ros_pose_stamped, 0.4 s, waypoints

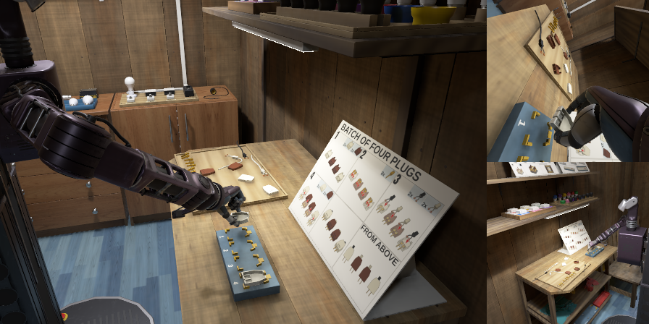R 486 -310 71, 49 -9 -86, 48 86 18, 20, tips 12 16 104, 12 61 106, 5 37 57, -8 34 51, -18 34 46. Base. Camera 217 -1042 587, 33 84 -42, 93 -38 -2
pose: {position: {x: 0.4860, y: -0.3102, z: 0.0711}, orientation: {x: 0.264, y: 0.929, z: 0.023, w: 0.259}}
gripper: {position: 0.0201}
thumb: {thumb_x: 0.0123, thumb_y: 0.0164, thumb_z: 0.1043}
index: {index_x: 0.0123, index_y: 0.0613, index_z: 0.1056}
middle: {middle_x: 0.0052, middle_y: 0.0368, middle_z: 0.0566}
ring: {ring_x: -0.0080, ring_y: 0.0345, ring_z: 0.0507}
little: {little_x: -0.0183, little_y: 0.0340, little_z: 0.0459}
base: {forward: 0.0000, left: 0.0000, turn_left: 0.000}

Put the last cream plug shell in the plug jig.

pose: {position: {x: 0.4811, y: -0.3185, z: 0.0583}, orientation: {x: 0.106, y: 0.969, z: 0.029, w: 0.221}}
gripper: {position: 0.0060}
thumb: {thumb_x: 0.0113, thumb_y: 0.0214, thumb_z: 0.1043}
index: {index_x: 0.0128, index_y: 0.0562, index_z: 0.1049}
middle: {middle_x: 0.0052, middle_y: 0.0368, middle_z: 0.0567}
little: {little_x: -0.0178, little_y: 0.0340, little_z: 0.0458}
base: {forward: 0.0001, left: 0.0001, turn_left: 0.000}
